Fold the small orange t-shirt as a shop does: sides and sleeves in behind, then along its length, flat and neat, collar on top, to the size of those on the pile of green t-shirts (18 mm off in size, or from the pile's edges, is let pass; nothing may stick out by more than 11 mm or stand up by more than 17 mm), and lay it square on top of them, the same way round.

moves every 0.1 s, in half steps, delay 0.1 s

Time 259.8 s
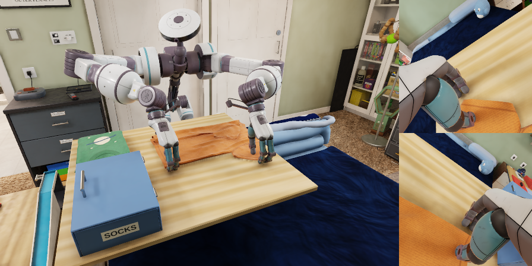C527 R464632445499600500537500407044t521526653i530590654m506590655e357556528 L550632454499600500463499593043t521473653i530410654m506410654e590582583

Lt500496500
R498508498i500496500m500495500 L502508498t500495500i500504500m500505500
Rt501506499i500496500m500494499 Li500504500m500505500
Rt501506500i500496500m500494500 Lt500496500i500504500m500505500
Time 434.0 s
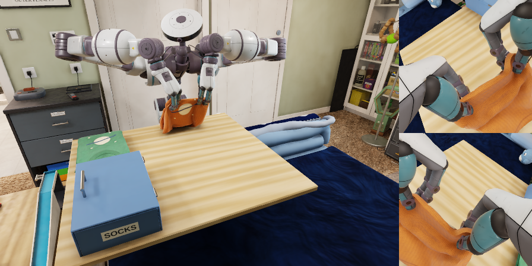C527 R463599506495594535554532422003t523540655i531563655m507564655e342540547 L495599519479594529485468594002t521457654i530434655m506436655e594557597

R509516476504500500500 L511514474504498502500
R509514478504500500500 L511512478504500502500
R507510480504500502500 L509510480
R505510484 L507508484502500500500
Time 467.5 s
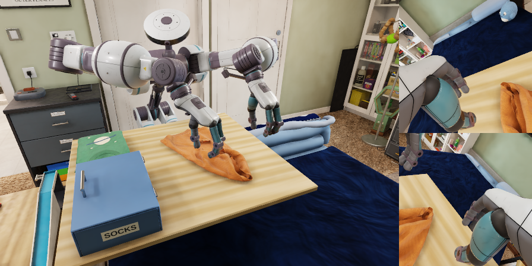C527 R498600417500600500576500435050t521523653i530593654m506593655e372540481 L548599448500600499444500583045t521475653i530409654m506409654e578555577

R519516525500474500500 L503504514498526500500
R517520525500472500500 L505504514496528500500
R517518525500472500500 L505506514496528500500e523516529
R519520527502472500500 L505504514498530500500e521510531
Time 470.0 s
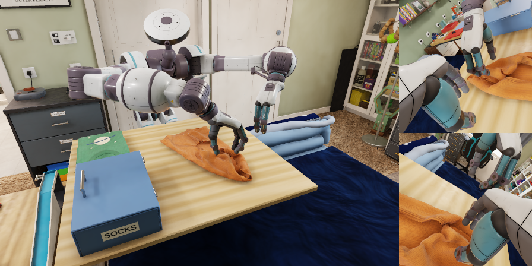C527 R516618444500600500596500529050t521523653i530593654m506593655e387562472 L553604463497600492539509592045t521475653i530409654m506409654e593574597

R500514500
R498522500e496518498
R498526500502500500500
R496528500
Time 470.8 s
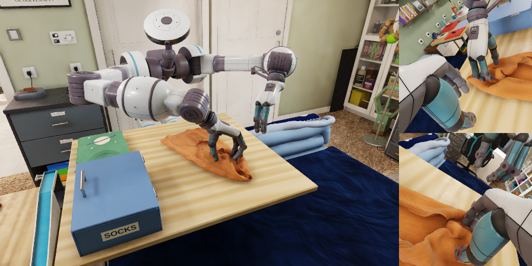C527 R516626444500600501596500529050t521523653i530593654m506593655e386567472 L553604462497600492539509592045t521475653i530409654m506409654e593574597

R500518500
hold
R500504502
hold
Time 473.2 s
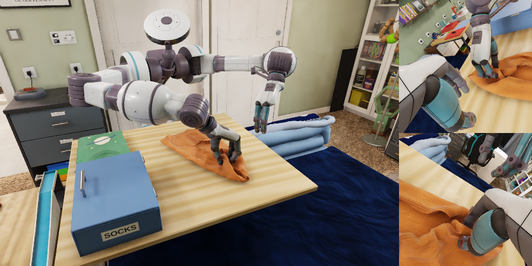C527 R515630444500600501596500529005t521543654i529571655m506567655e386568471 L553604463497600492539509592045t521475653i530409654m506409654e593574597

Rt500508499i500493499m500494499
Rt500504499i500492499
Rt500506498i500495499m500497498
Rt501517495i500490496m501493497
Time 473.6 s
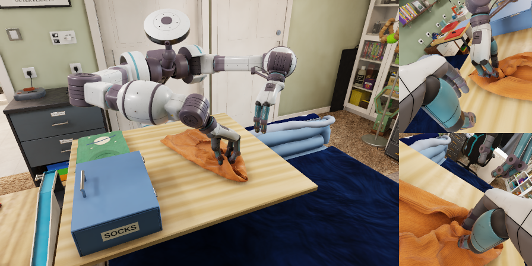C527 R516630444500600501596500529002t521543655i530566656m505564656e386568471 L553604463497600492539509592045t521475653i530409654m506409654e593574597

Rt503529490i499484493m501490495
Rt504536486i499482491m501488494
Rt504537486
Ri501481491
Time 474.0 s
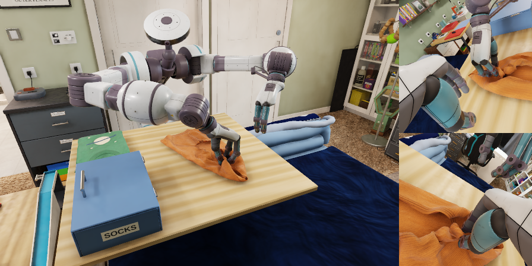C527 R515630444500600501596500529000t520544654i527565655m504561655e386568471 L553604463497600492539509592045t521475653i530409654m506409654e593574597

hold
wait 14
R500496498
R500490498500502500500
R500482498500504500500
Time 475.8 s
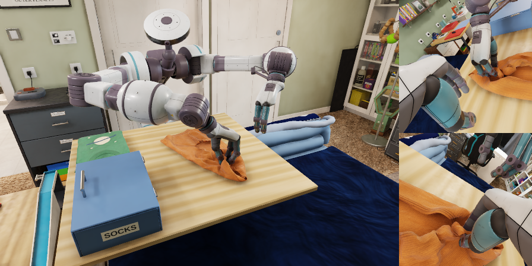C527 R515629444500600501596500529000t519546654i525566655m504561655e386568471 L553604463497600492539509592045t521475653i530409654m506409654e593574597

R498476498500506500500
R496470494500506500500
R494466492498506500500
R494468492498508500500
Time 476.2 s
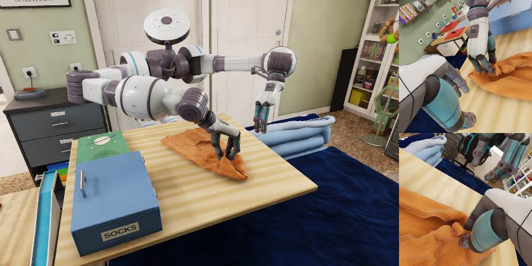C527 R515624443500600501597500525000t519546654i525566655m504561655e385565472 L553604463497600492539509592045t521475653i530409654m506409654e593574597

R494474492500508500500
R495476488500508498500
R493478486500508496500
R489480485500510496500
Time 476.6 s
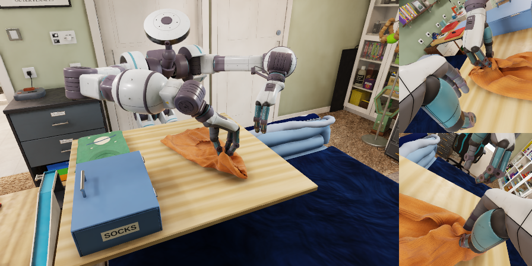C527 R514618441501600500598499519000t519546654i525566655m504561655e384562473 L553604463497600492539509592045t521475653i530409654m506409654e593574597

R489482483500510496500
R487482481500510494500
R487484479500510494500
R485486477500510496500
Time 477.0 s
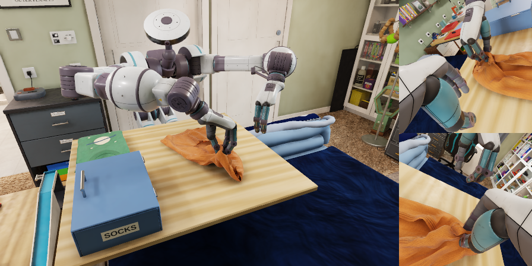C527 R511615437504600500599496512000t519546654i525566655m504561655e380561473 L553604463497600492539509592045t521475653i530409654m506409654e593574597

R485488477500510496500
R485490477500508496500
R487492479500508496500
R491496484500506496500
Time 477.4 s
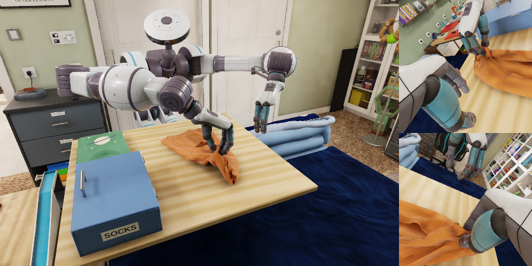C527 R508612433507600500600493506000t519546654i525566655m504561655e376560474 L553604463497600492539509592045t521475653i530409654m506409654e593574597

R492498490500504498500
hold
hold
R500500500
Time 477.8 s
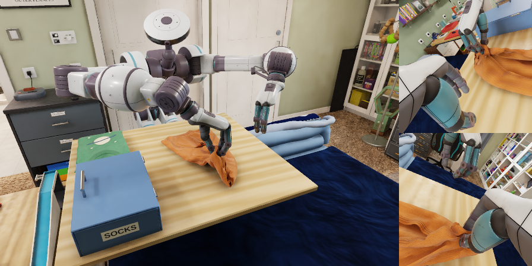C527 R507612431508600500600492503000t519546654i525566655m504561655e374560474 L553604463497600492539509592045t521475653i530409654m506409654e593574597

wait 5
R496502496500502500500
R492506492500504500500
R487510487500506498500
R483514483500508498500
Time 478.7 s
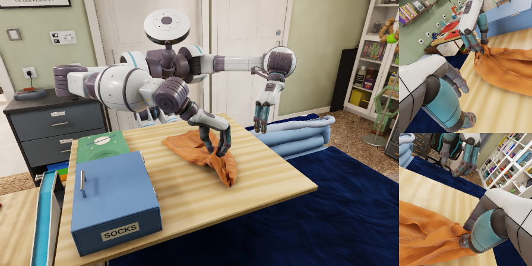C527 R507612430508600500600492502000t519546654i525566655m504561655e374560474 L553604463497600492539509592045t521475653i530409654m506409654e593574597

R483518483500508500500
R485518485500508500500
R487522487500508500500
R486524489500508500500
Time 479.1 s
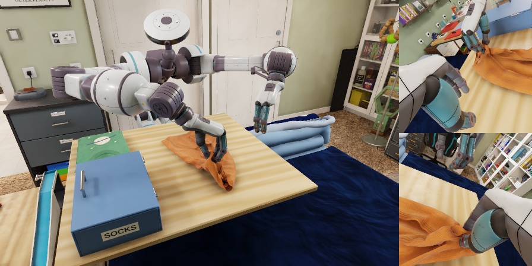C527 R503615427509600500600491496000t519546654i525566655m504561655e371562475 L553604462497600492539509592045t521475653i530409654m506409654e593574597

R488526489500508500500
R490528492500508500500e490514500
R492530492500508500500 Le500496500
R492530494500508500500
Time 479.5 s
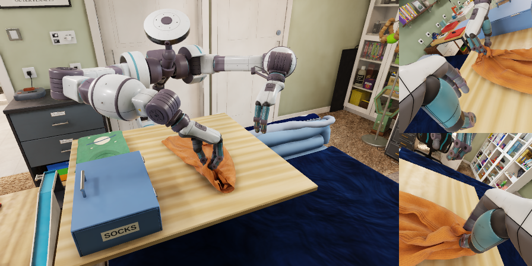C527 R501621424509600499599491490000t519546654i525566655m504561655e369563475 L553604463497600492539509592045t521475653i530409654m506409654e593575597

R494520496
R496518500500504500500
hold
hold
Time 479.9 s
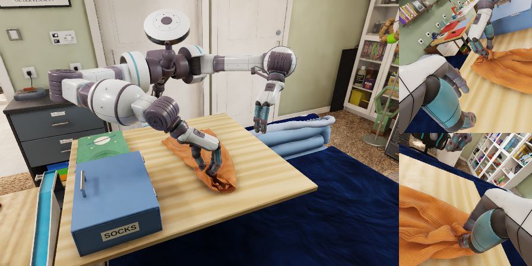C527 R499626424509600499599491486000t519546654i525566655m504561655e367565475 L553604463497600492539509592045t521475653i530409654m506409654e593574597

hold
R500500500
Rt505529489i504481492m503493496
Rt503510495i504497497m502506498
Rt501489499i503515500m501519500
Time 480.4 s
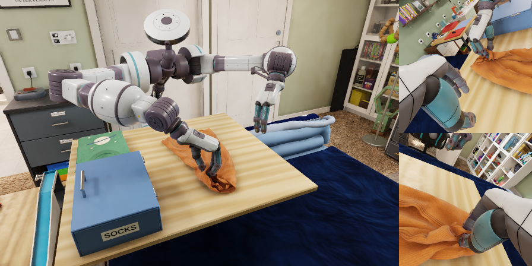C527 R499626424509600499599491486000t521546654i529566655m505562655e367565475 L553604463497600492539509592045t521475653i530409654m506409654e593574597

Rt500481500i500521500m500522500
Rt500478500i500520499m500519500
Rt500488500i500511499
Rt500497500i500503500m500504500
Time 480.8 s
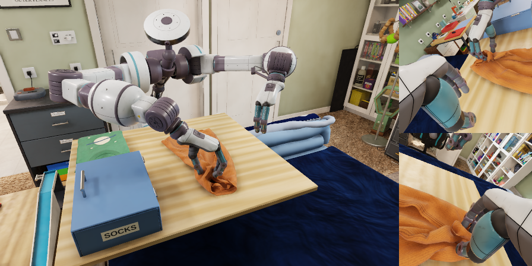C527 R499626424509600499599491486038t522528653i530587654m505586654e367565475 L553604463497600492539509592045t521475653i530409654m506409654e593574597

hold
hold
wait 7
R500488500
R498476500500504500500
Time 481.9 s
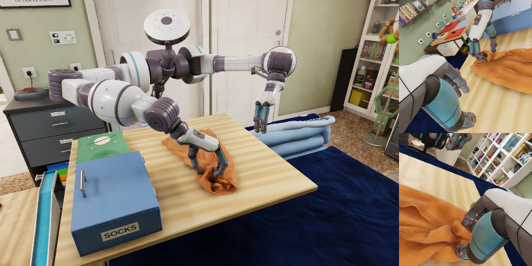C527 R499626424509600499599491486041t522527653i530588655m505588654e367565475 L553604462497600492539509592045t521475653i530409654m506409654e593574597

R496458500500506500500
R494446498498508500500
R492442498498508500500
R488448495500510500500
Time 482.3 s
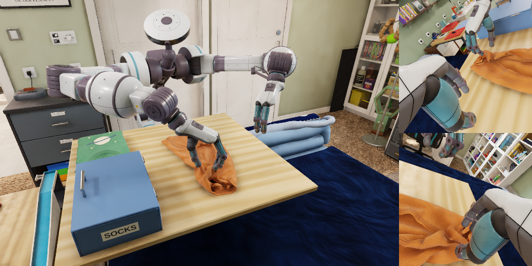C527 R499617423509600498598491481041t522527653i530588655m505588654e366561476 L553604462497600492539509592045t521475653i530409654m506409654e593574597

R484462495500514500500
R480470495500518500500
R474474495500522500500
R466476492500524500500
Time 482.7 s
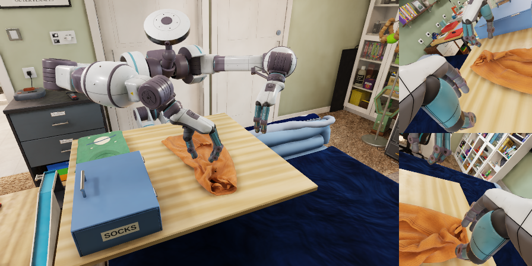C527 R495609422509600497595491471041t522527653i530588655m505588654e363555478 L553604462497600492539509592045t521475653i530409654m506409654e593574597

R460478494500522500500e465486514
R454482492500522500500
R450486492500522500500
R450492492500520500500
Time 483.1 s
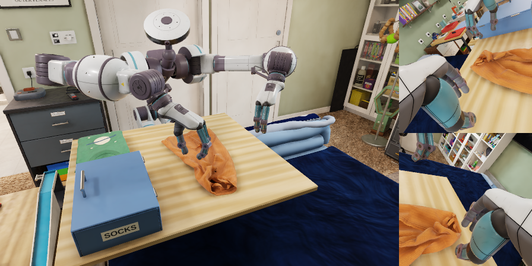C527 R486605420508600496589491455041t522527653i530588655m505588654e355551481 L553604463497600492539509592045t521475653i530409654m506409654e593574597

R460496494500516500500
R474498497500510500500
R486500497
R496500498500502502500
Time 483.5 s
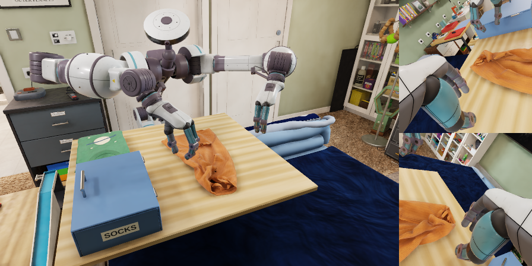C527 R479604419508600495584490446041t522527653i530588655m505588654e349550484 L553604463497600492539509592045t521475653i530409654m506409654e593574597

hold
hold
R506500504t500499500i500501500m500501500
R514502507500500498500t500498500i500502500m500503500
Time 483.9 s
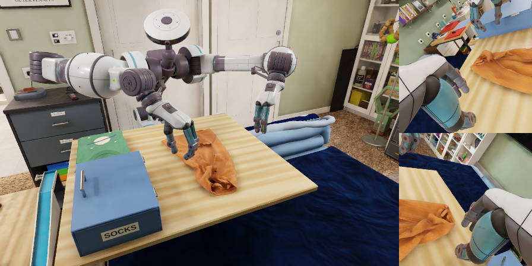C527 R478604419507600495583491445041t522527653i530588655m505588654e349550485 L553604463497600492539509592045t521475653i530409654m506409654e593574597

R524504511498500496500
R533508516
R539512520498498496500
R541514520496498494500
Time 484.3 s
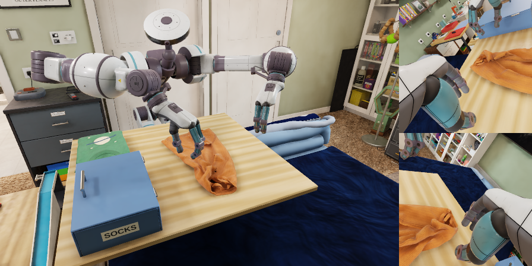C527 R484605422509599494583489446045t521526653i530590655m505591654e351549484 L553604462497600492539509592045t521475653i530409654m506409654e593574597

R539518518496500494500e514506493
R537520518496500494500
R535522518496500494500
R531522515496500494500
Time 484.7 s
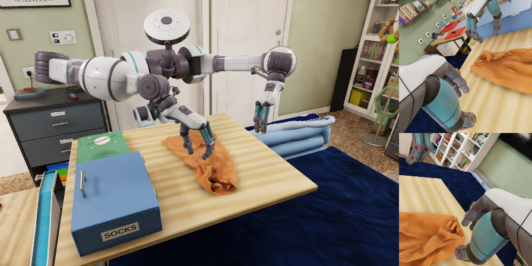C527 R493609426513599491583484446045t521526653i530590655m505591654e355550482 L553604462497600492539509592045t521475653i530409654m506409654e593574597

R529526515496500494500
R527528513496500494500
R528530511496500494500
R526532511496498494500
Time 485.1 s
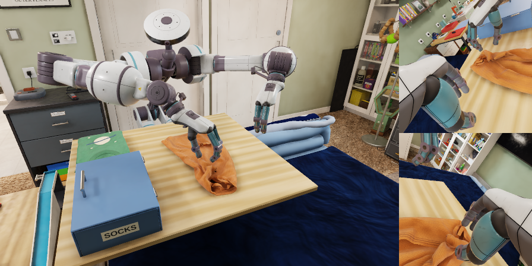C527 R499614428517598489582479447045t521526653i530590655m505591654e358550481 L553604463497600492539509592045t521475653i530409654m506409654e593574597

R520538511496498494500
R514542507496500494500
R506542502
R502540500e504526492
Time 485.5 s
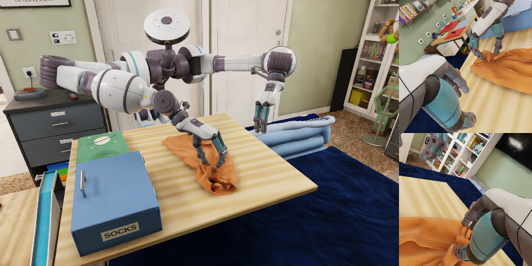C527 R503622430521597486581474448045t521526653i530590655m505591654e360553479 L553604463497600492539509592045t521475653i530409654m506409654e593574597

R500530500
R500522500
hold
hold
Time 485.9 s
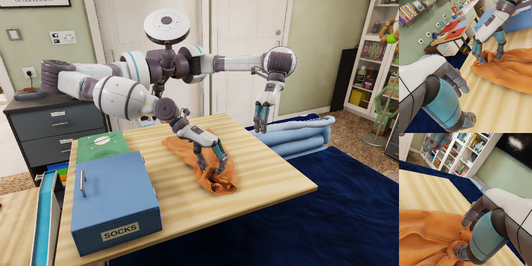C527 R503628430522597486581474448045t522526653i530590655m505591654e360557478 L553604462497600492539509592045t521475653i530409654m506409654e593574597

R500500500
hold
Rt500499500
Rt500505500i500496500m500497500
Rt500506500i500495500m500495500
Ri500495500m500495500
Rt500505500i500494500m500495500
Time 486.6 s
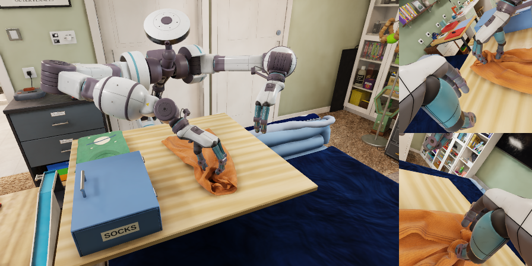C527 R503628430522597486581474448038t522529653i530587655m505589654e360558478 L553604463497600492539509592045t521475653i530409654m506409654e593574597

Rt500504500i500494500m500495500
Rt500504500i500494500m500495500
Rt499504500i500494500m500495500
Rt499505500i500494500m500495500
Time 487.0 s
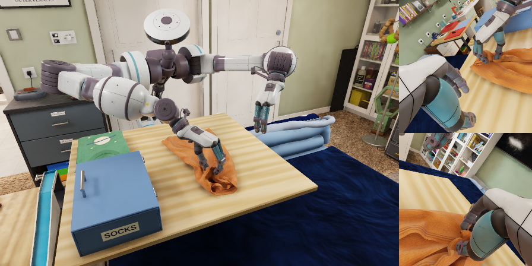C527 R503628430522597486581474448027t522534653i530580655m505582654e360558478 L553604463497600492539509592045t521475653i530409654m506409654e593574597

Rt500505500i500494500m500495500
Rt500505500i500494500m500495500
Rt500505500i500494500m500495500
Rt500505500i500494500m500495500
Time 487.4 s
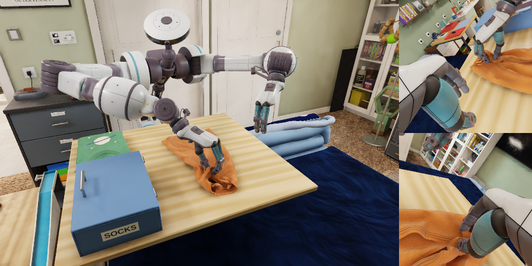C527 R503628430522597486581474448014t522540654i530573655m505576655e360558478 L553604463497600492539509592045t521475653i530409654m506409654e593574597

Rt500506500i500493500m500495500
Rt500506500i500493500m500495500
Rt500506500i500493499m500495500
Rt500507499m500494499
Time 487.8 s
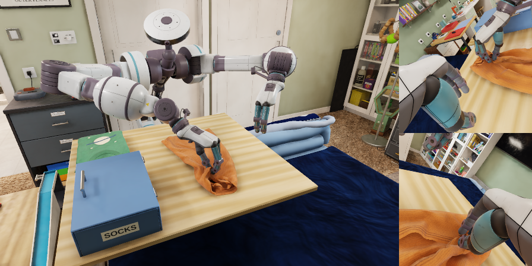C527 R503628430522597486581474448003t522545654i530566656m505570655e360558478 L553604463497600492539509592045t521475653i530409654m506409654e593574597

Rt500504499m500494500
Rm500494500
Rt500507498m501498499
Rt501518495i499489496m501496497
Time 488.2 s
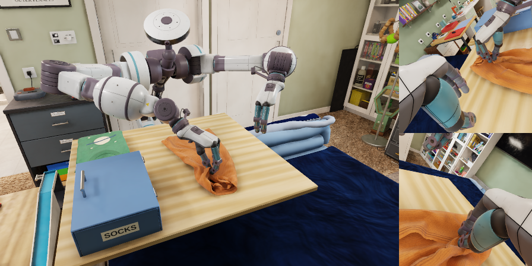C527 R503628430522597486581474448001t521544655i530564655m505566656e360558478 L553604463497600492539509592045t521475653i530409654m506409654e593574597

Rt502528490i498483493m501493495
Rt503535486i498478490m501489494
hold
Ri500477490
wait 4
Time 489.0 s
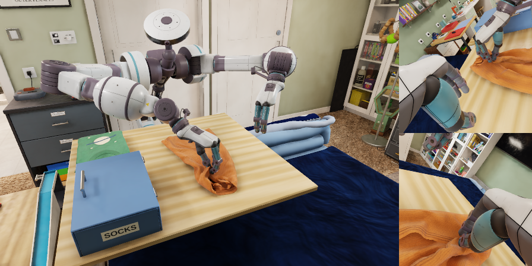C527 R503628430522597486581474448000t521546654i529564655m506566655e360558478 L553604463497600492539509592045t521475653i530409654m506409654e593574597

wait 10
R498494500
R496488498
R494478494
R492474490
R489474487
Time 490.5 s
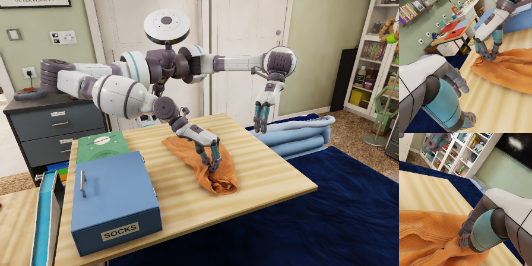C527 R502626430522597486581474448000t521546654i529564655m506566655e360556479 L553604462497600492539509592045t521475653i530409654m506409654e593574597

R487478487
R485478485
R485480483
R483484481
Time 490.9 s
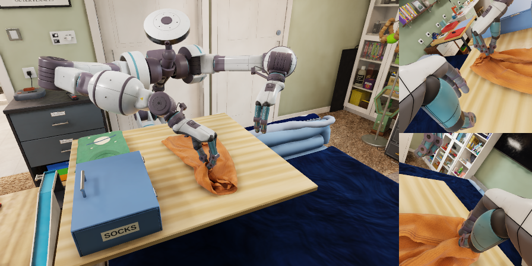C527 R500621427522597486581474448000t521546654i529564655m506566655e358554480 L553604462497600492539509592045t521475653i530409654m506409654e593574597

R481486481
R479486479
R477488477
R481492481
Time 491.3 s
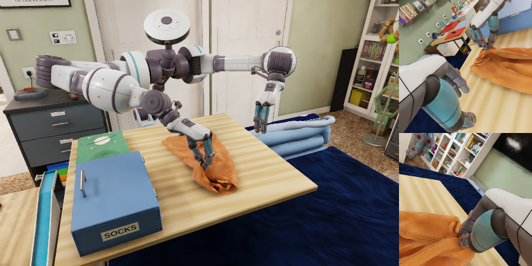C527 R496617423522597486581474448000t521546654i529564655m506566655e355553481 L553604462497600492539509592045t521475653i530409654m506409654e593574597

R487498487e490508502
R494500494e494510500
hold
hold
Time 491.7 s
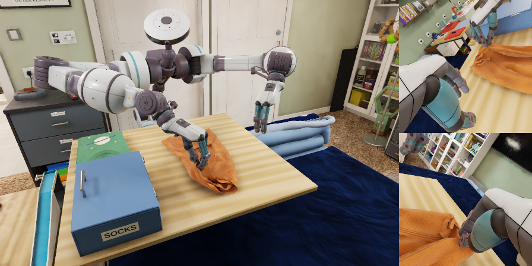C527 R493617420522597486581474448000t521546654i529564655m506566655e353555481 L553604463497600492539509592045t521475653i530409654m506409654e593574597

hold
hold
hold
R498500498500502500500 L496502496t500499500
R496500498 L488502491500498502500t500496500i500503500m500503500
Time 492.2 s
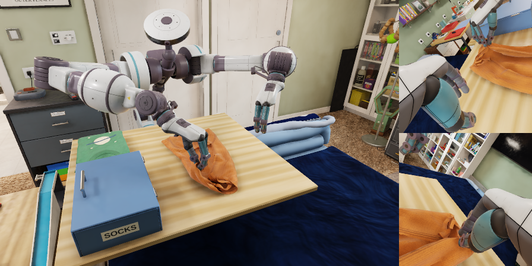C527 R493617420522597486581474448000t521546654i529564655m506566655e353555481 L553604462497600492539509592045t521475653i530409654m506409654e593574597

R492500496502502500500 L479504483498494502500i500504500m500504500
R488502495502504500500 L471506477496492504500m500504500
R484502493504504500500 L463508472496492504500t500495499m500501500
R484504493504504502500 L459508468496492504500t500499500e487498473
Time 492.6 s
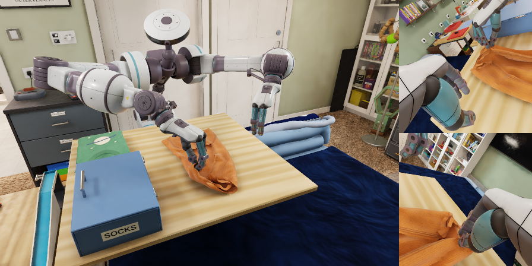C527 R491617419521597487580475445000t521546654i529564655m506566655e352555482 L548605458495599490535511593037t522471653i530413654m506413654e592574595

R484504493504504502500 L457510466496490504500t500498500i500501500m500501500e485494471
R484506493504504500500 L457510466496490506500t500494499i500505499m500503499e487494477
R484506491504504500500 L455512468496490506500t499500500i500499500m500500501e485498473
R484508491504506502500 L455512468496490504500t500503501i500499501m500500501
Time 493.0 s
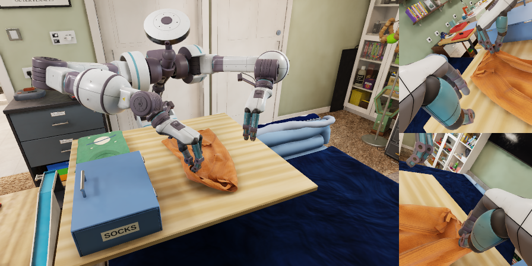C527 R488618418520597489579477442000t521546654i529564655m506566655e351555482 L539607451492599487528515595031t522466652i530416654m506415654e589574589

R484506493504506502500 L455514468496490504500t500504501i500498501
R484506495504504500500 L455514468496490502500
R486506493504504500500 L455514468496490502500
R486508493502506500500 L453514468496490500500
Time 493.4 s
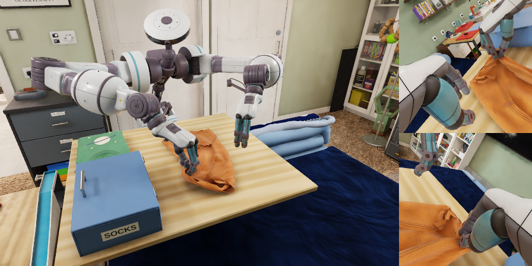C527 R484619416519598491577479439000t521546654i529564655m506566655e349555483 L529610444491598484521517596036t521470653i530414655m506414655e586574583

R488510495502506500500 L455516470498488500500e477496467
R488510495502504500500 L455518470498488500500e475490467
R486510493504504500500 L455518470498490500500
R486510493504506500500 L455518470496490500500
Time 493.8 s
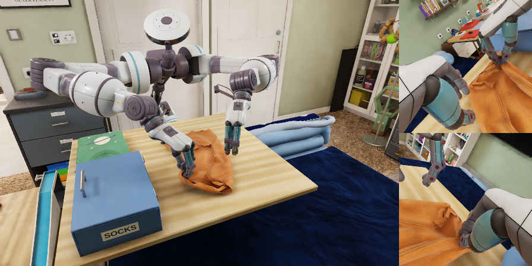C527 R482621415519598492574481436000t520546654i529564655m506566655e348556483 L520613437492598482512519597036t521470653i530414655m506414655e581574575

R488514495 L459520472498492500500
R492510496502504500500 L463516476498492500500
R494508498 L475512483498494500500
R496504500 L482508491498496500500
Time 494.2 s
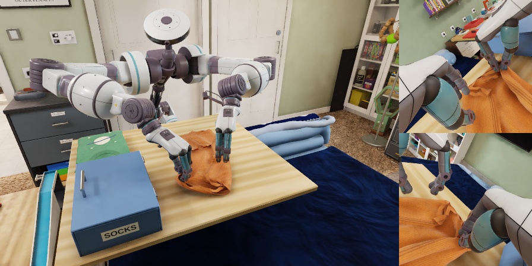C527 R479623414519598494572482433000t520546654i529564655m506566655e347557483 L511617432493598480506520598036t521470653i530414655m506414655e575575568

R498502500 L494502496
R500500500500502500500
hold
hold
